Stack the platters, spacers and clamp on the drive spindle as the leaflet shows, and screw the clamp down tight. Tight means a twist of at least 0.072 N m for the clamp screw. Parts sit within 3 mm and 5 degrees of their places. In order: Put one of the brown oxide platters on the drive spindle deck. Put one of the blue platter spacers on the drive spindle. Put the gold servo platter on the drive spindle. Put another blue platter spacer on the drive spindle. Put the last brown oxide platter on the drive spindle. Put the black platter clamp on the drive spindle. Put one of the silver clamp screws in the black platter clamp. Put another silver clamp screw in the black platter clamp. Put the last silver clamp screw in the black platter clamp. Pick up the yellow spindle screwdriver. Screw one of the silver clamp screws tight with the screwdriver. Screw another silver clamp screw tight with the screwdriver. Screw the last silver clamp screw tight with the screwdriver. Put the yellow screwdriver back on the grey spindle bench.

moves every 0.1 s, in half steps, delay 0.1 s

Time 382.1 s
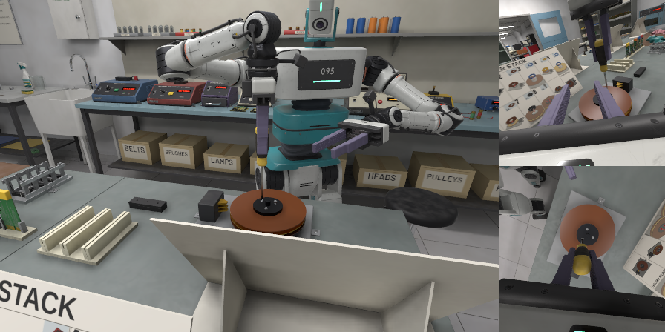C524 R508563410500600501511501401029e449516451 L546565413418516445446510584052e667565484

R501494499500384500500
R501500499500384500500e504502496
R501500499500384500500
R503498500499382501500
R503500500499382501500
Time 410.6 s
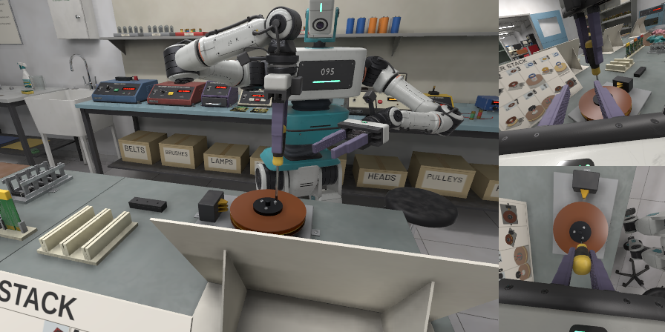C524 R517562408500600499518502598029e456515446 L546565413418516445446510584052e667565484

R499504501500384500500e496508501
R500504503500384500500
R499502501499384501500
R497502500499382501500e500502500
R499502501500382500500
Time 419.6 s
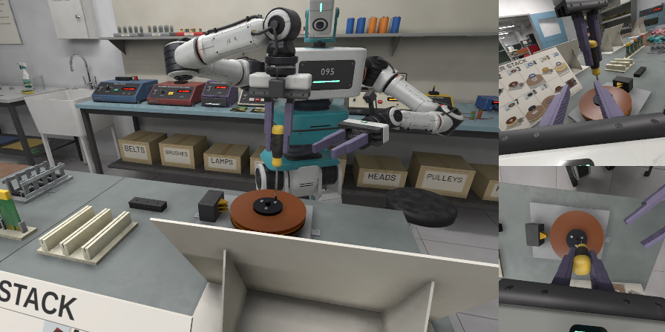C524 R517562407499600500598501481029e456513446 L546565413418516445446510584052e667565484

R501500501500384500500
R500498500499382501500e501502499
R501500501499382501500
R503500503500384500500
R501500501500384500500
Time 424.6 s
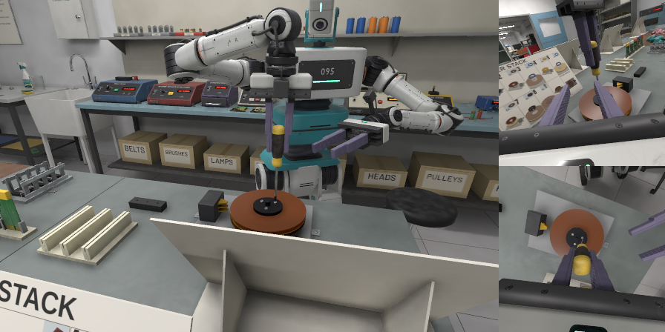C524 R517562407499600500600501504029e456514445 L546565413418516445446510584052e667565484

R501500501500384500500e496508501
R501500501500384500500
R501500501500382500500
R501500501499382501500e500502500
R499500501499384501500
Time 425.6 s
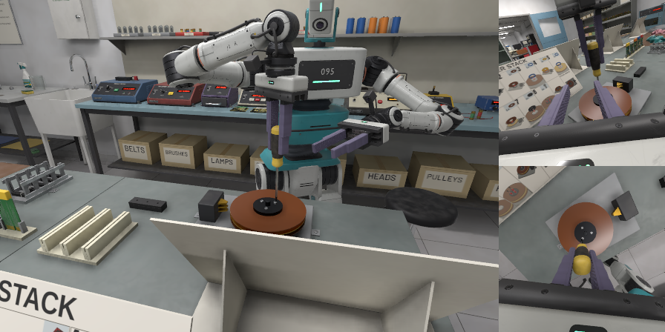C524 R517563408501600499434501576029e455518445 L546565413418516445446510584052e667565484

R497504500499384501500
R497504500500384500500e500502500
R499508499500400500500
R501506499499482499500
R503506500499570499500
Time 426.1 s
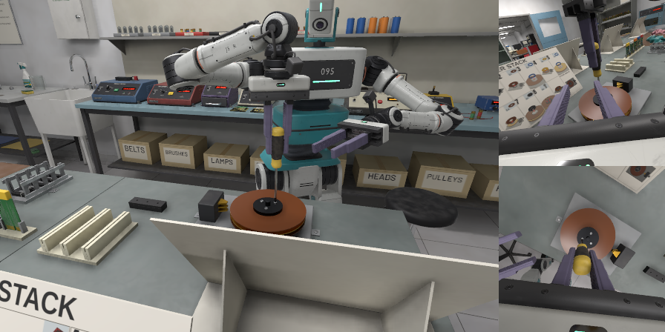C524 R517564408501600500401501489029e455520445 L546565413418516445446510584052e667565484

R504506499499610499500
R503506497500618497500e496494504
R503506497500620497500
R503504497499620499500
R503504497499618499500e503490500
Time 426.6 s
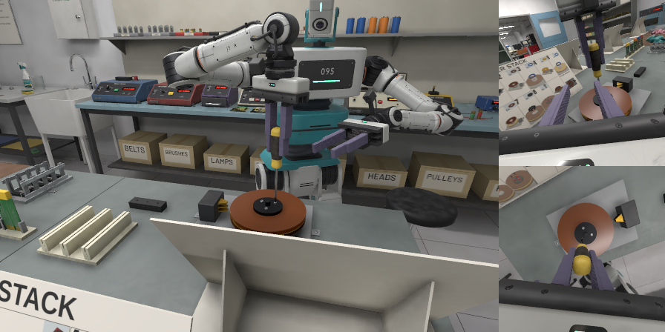C524 R517564408500600499439501580029e455519445 L546565413418516445446510584052e667565484

R502504496499618499500
R502504496499620499500
R502504496499620499500
R502504496499618499500e501490501
R502504496497618500500
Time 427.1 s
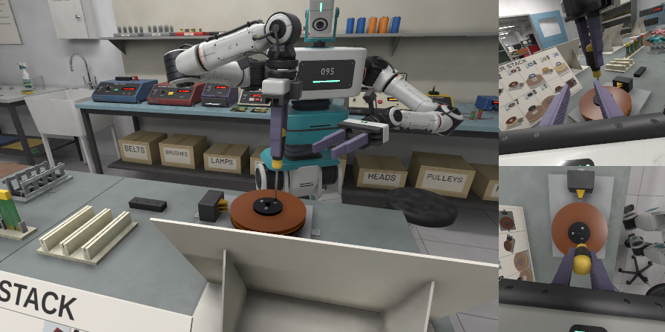C524 R517564408499600500546501589029e456518445 L546565413418516445446510584052e667565484

R500504497497620500500
R499504496499620499500
R497504497499618499500e496494504
R497504497499618499500
R499504499499620499500
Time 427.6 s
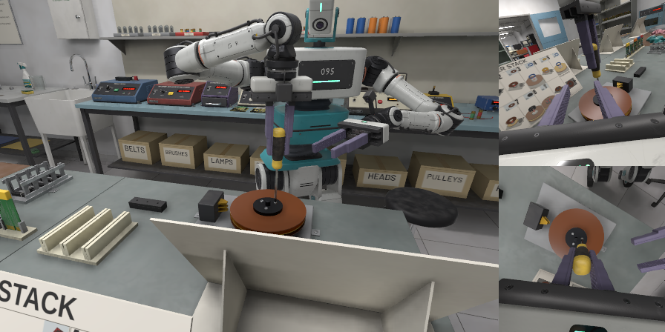C524 R517564407499600501600501497029e456516445 L546565413418516445446510584052e667565484

R499504499500620500500e498490504
R499504499500618500500
R499504501500618500500
R499504501500618500500
R499504501500610500500
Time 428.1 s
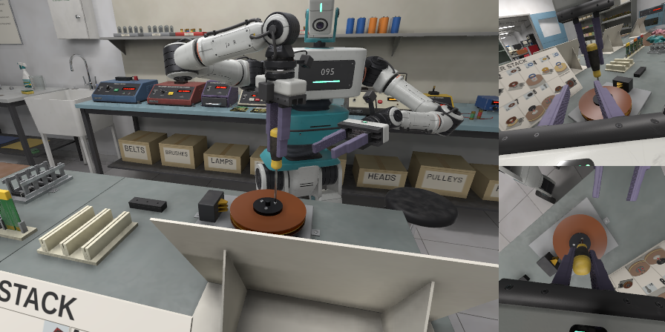C524 R516564408500600501541501409029e455514446 L546565413418516445446510584052e667565484

R500504500500570500500e494494506
R500504500
hold
R500504500500502500500
hold
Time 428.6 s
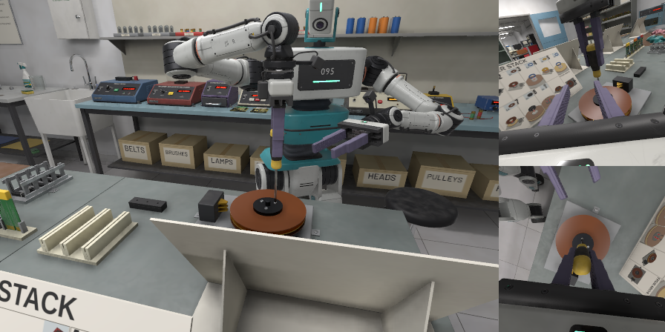C524 R516564408500600501500501400029e455513447 L546565413418516445446510584052e667565484

hold
R500496500499450499500
R501488499500400500500
R500488497500386500500e509498495
R501496499500384500500e503502497
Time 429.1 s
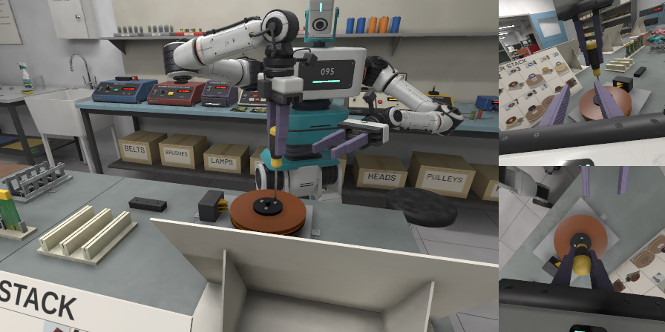C524 R516562407500600501547501412029e455513446 L546565413418516445446510584052e667565484

R503498500499384501500
R503500500499384501500
R501500499500382500500e503504497
R501500501501382501500
R503498500500384500500
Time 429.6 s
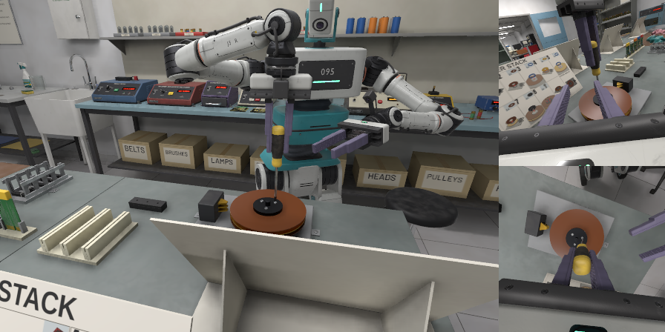C524 R517562407499600500600501504029e456515445 L546565413418516445446510584052e667565484

R503500500500384500500
R501500501499382501500e500500500
R501500501499382501500
R500498503500384500500
R500500503500384500500
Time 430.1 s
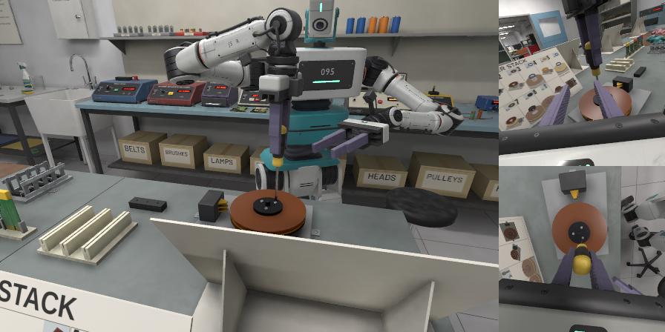C524 R517562408499600499539501592029e456516445 L546565413418516445446510584052e667565484

R499502501500384500500e496508501
R499504501500384500500
R500504503500382500500
R499504501499382501500e499502501
R497502500499384501500
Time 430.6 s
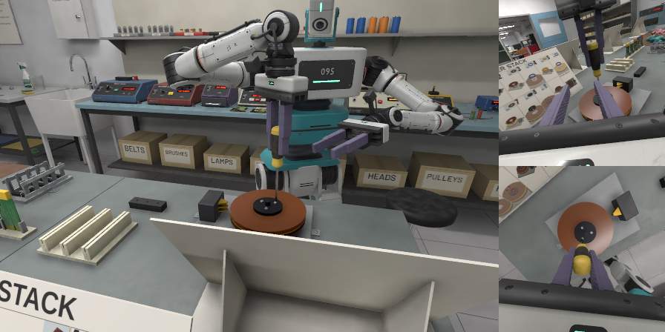C524 R517563408501600499434501575029e455520445 L546565413418516445446510584052e667565484

R499502501500384500500e497496503
R499506501500384500500e494492506
R499506499499398499500
R501506499499480499500
R501504499501570499500
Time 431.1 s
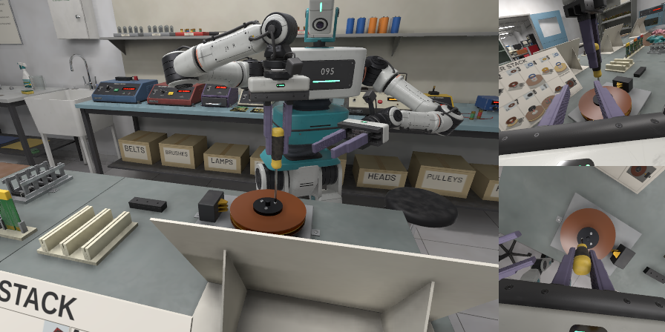C524 R517564408501600499401501488029e454519446 L546565413418516445446510584052e667565484

R504504499500608500500e501490501
R504504499499614499500
R504504499499616499500
R503504497499616499500
R502504496499616499500e497494503
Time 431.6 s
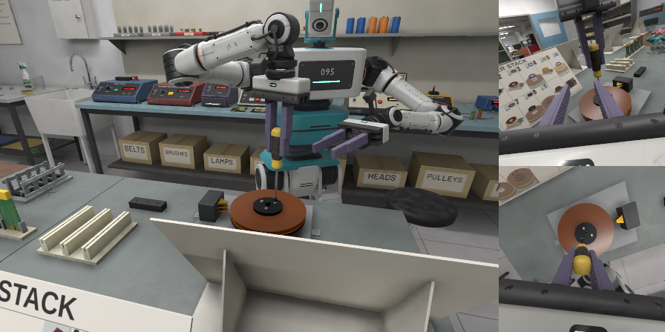C524 R517564408500600499437501577029e455517446 L546565413418516445446510584052e667565484

R502504496499616499500
R502504496499616499500
R502504496499616499500e500488503
R500504497499616499500
R500504497499616499500
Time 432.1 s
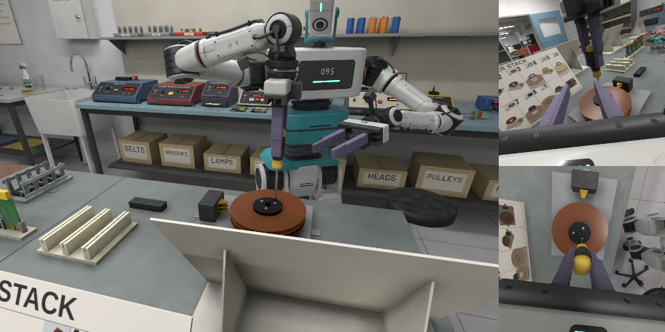C524 R517564408499600500540501592029e456515446 L546565413418516445446510584052e667565484

R499504496499616499500
R499504496499616499500e500492503
R499504496497616500500
R500504497497616500500
R497504497500616500500
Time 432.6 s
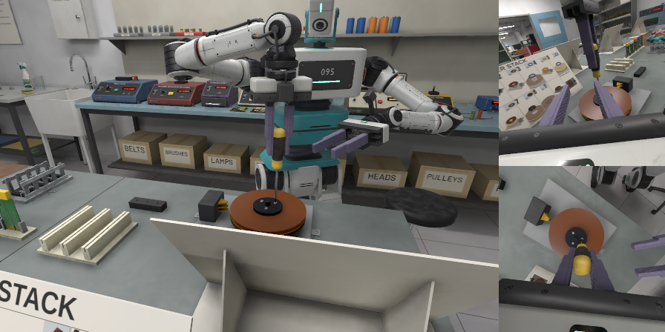C524 R517564407499600501600501507029e456513446 L546565413418516445446510584052e667565484

R497504497500616500500e494492506
R497504500497616500500
R499504501499616501500
R497504500500616500500e497492506
R497504500500614500500
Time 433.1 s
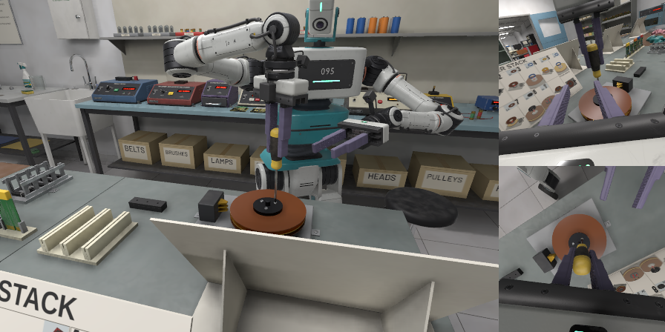C524 R517564408500600501552501414029e455512447 L546565413418516445446510584052e667565484

R499504501500602500500
R499504501500586500500
R500504500500564500500
R500504500500544500500e498492504
R500504500500524500500
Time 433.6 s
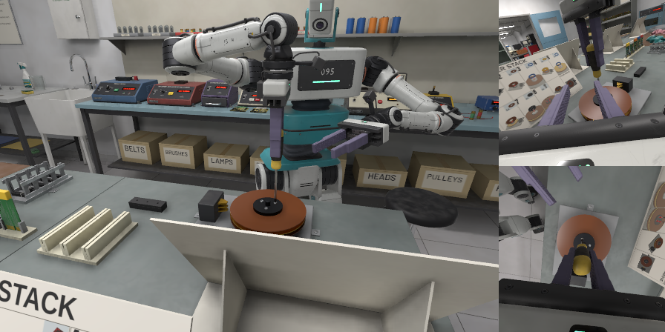C524 R516564408501600501475501403029e454511448 L546565413418516445446510584052e667565484

hold
hold
R500496500500460500500
R499488499500420500500
R500490497500408500500
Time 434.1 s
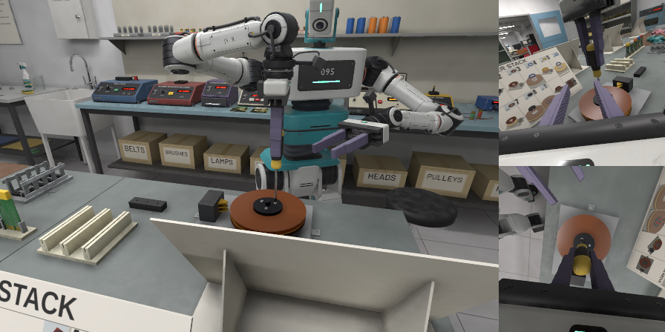C524 R516563408501600501490501400029e454510448 L546565413418516445446510584052e667565484

R501500499500408500500
R501504499500406500500e503502497
R501504499500406500500
R501502499500406500500
R500502500499406501500
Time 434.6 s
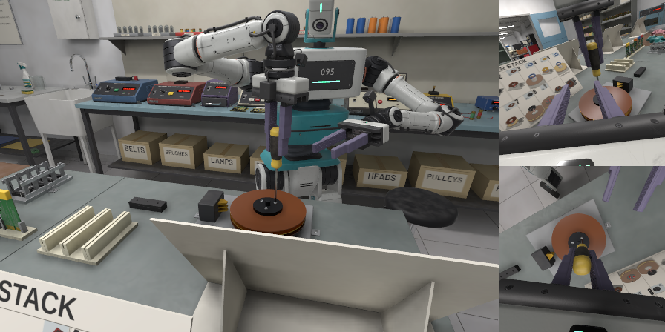C524 R517563407500600501572501430029e455511447 L546565413418516445446510584052e667565484

R501504499499406501500e499506499
R500508500500422500500
R499508499500496500500
R499504499499572501500
R499504499499606501500e498490504
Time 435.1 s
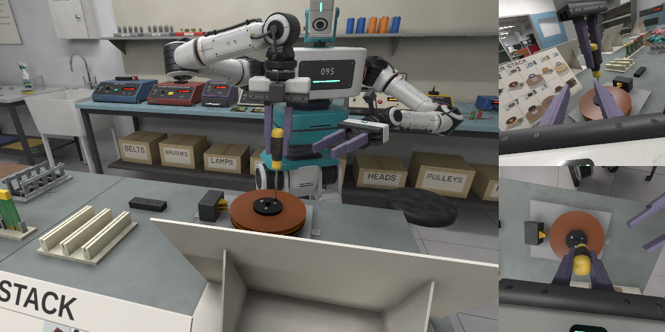C524 R517564407500600501594501467029e455513446 L546565413418516445446510584052e667565484

R497504500499612501500
R497504500500602500500
R497504500500586500500
R497504500500566500500e497490506
R500504500500546500500
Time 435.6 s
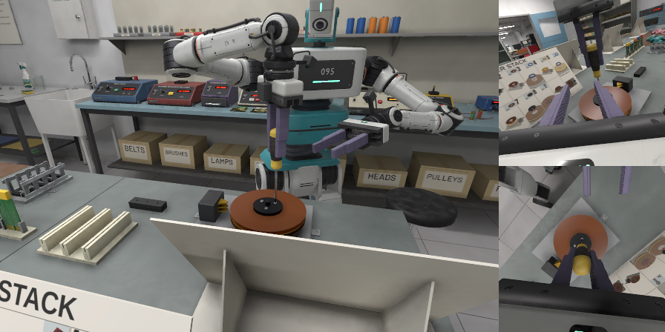C524 R516564408500600501533501405029e455512447 L546565413418516445446510584052e667565484

R500504500499524501500
hold
R499504499500504500500
hold
R499502499500496500500
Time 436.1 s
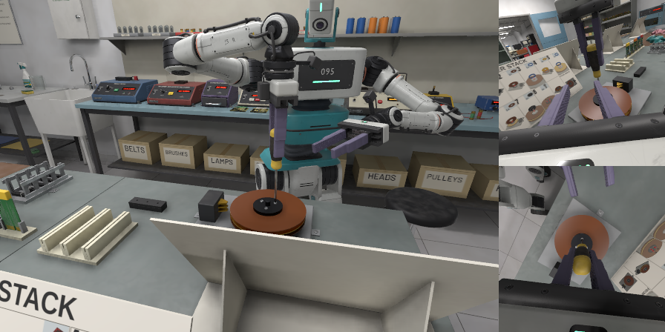C524 R516564408500600501518501402029e455510448 L546565413418516445446510584052e667565484

R500496500500462500500
R501488499500424500500
R501490499499408501500
R501500499499406501500
R500504500500408500500e503502497
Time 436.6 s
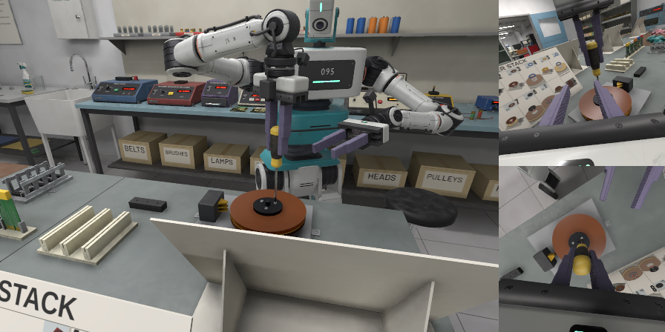C524 R517563407500600501568501427029e455511447 L546565413418516445446510584052e667565484

R500502500500408500500
R503502500500406500500
R503504500501406501500
R501504499500406500500
R500506500500420500500e500502500
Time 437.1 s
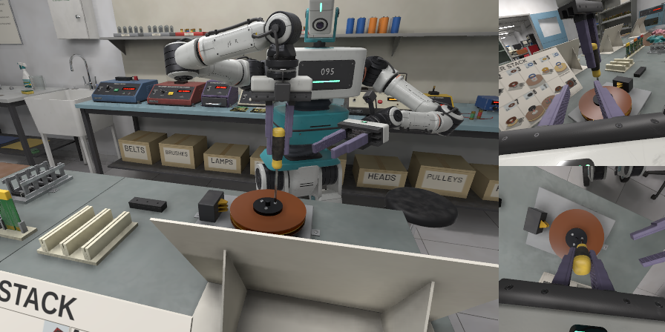C524 R517564407499600501600501508029e456513446 L546565413418516445446510584052e667565484

R500506500497492500500
R499504499497568500500
R497504497499602501500
R497504497500608500500e496494504
R497504497500598500500
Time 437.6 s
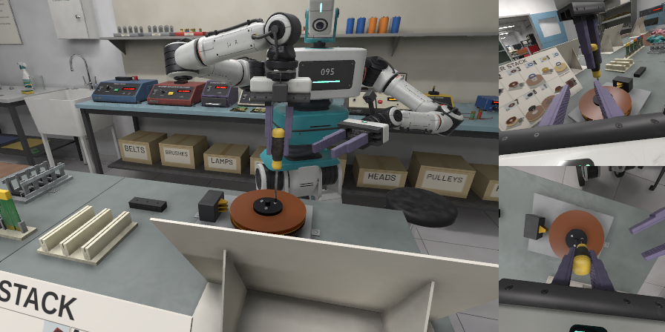C524 R517564407499600501597501478029e456514446 L546565413418516445446510584052e667565484

R497504500499586501500
R497504500499566501500
R499504499499546501500
R499504499500524500500
hold
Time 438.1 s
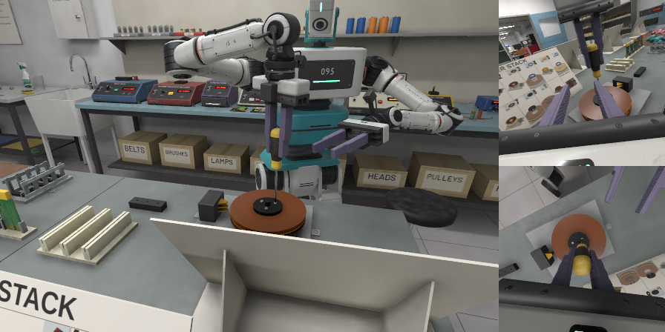C524 R517564407500600501566501425029e455513447 L546565413418516445446510584052e667565484

hold
R499504501499550501500e497490506
R499504501499594501500
R499504501500598500500
R499504501500586500500
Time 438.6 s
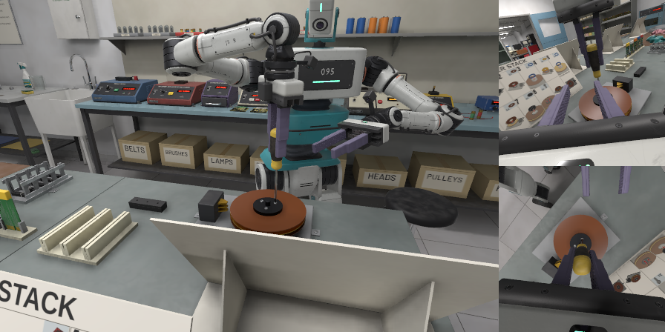C524 R517564408500600501528501404029e455511447 L546565413418516445446510584052e667565484

R499504501500568500500
R500504500500548500500
R500504500500528500500
hold
hold
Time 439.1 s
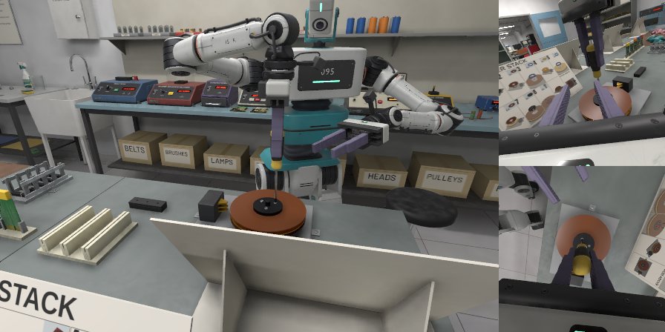C524 R517564408500600501485501401029e455511448 L546565413418516445446510584052e667565484

R499494499501490499500e500492503
R499486499501470499500
R499480499500446500500
R499482499499428501500
R493490493500420500500
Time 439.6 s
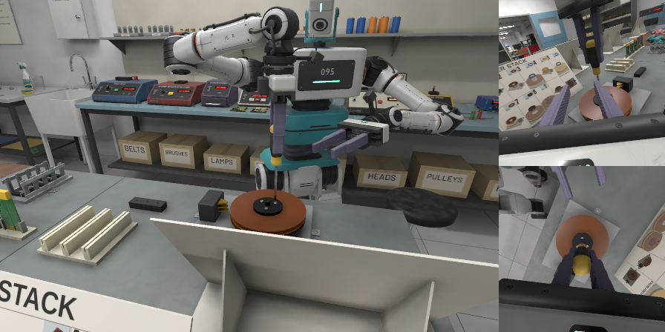C524 R516561408500600501516501401029e455510448 L546565413418516445446510584052e667565484

R485496484500420500500
R479500475500420500500e496506501
R477500475500418500500e500500500
R481500480500418500500
R486502486499418501500
